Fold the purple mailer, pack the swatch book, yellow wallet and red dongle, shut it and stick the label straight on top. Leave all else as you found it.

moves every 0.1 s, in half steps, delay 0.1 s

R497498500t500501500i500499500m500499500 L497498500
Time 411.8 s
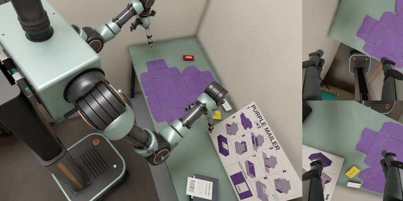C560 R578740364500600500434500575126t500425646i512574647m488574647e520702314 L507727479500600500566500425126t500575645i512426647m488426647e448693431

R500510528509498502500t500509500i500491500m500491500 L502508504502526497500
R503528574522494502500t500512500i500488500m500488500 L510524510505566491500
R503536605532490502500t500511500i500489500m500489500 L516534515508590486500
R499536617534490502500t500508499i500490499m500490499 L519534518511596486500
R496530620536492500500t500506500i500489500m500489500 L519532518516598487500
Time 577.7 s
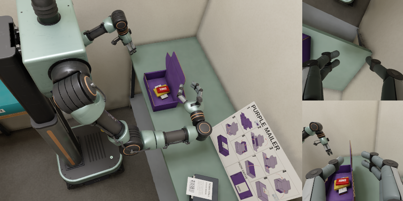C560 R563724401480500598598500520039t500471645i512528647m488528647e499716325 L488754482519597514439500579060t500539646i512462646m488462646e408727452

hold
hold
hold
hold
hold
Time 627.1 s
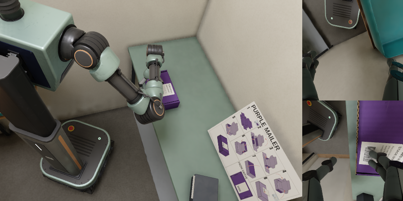C560 R522761415500596473594509532074t500454646i512545647m488545647e516702353 L367765457509599505402508518126t500587639i512414639m488415640e335719380

R484498485
R490510490500502500500
R495522496
R498518499
hold
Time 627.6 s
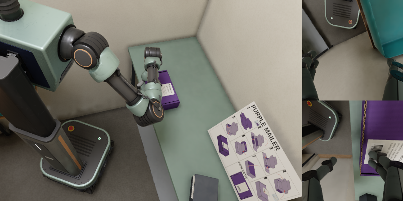C560 R520762413500596473595508530073t500454646i512544646m488545647e515702350 L367764457510599505402508518126t500587639i512414639m488415640e335719380

Ri500501501
hold
Ri500501501
hold
R498502499t500496500i500506501m500504500
R498482499t500488500i500516501m500513500
R496456499t500480500i500526500m500520500
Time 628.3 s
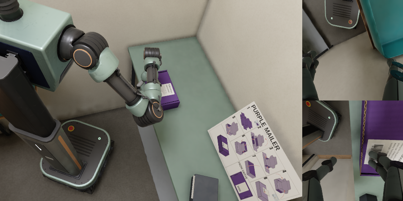C560 R519762413501596473595507530074t500453646i512545646m488545647e515702350 L367765457510599505402509518126t500587639i512414639m488415640e335719380

R485434496t500482500m500519500
R472422490i500509499
R465420490t500495500
R463422489t500498500
R469436491
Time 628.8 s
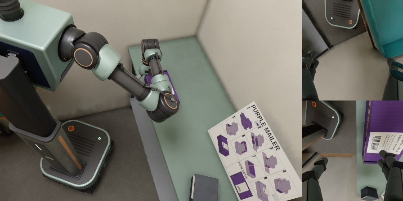C560 R515746412500596473595508530118t500432646i512568647m488567647e528685350 L367765457509599505402508518126t500587639i512415639m488415640e335719380

R478454493
R478462495e544348548
R480470497e532360553
R487484500e512426533
hold
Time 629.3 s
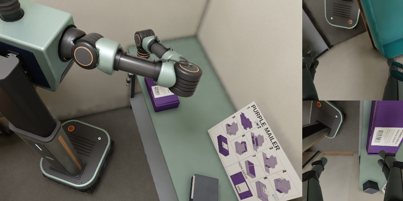C560 R508734410500596473595508530119t500431646i512568647m488568647e541650359 L367765457509599505402508518126t500587639i512415639m488415640e335719380

hold
hold
hold
hold
hold
